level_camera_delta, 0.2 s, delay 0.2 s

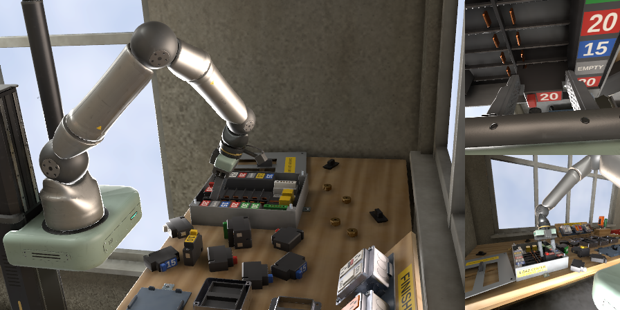R -85 635 1393, -35 93 9, -26 0 -97, 58. Camera 703, -3 36 93, 100 7 0

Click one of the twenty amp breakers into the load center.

R500497500500500500506
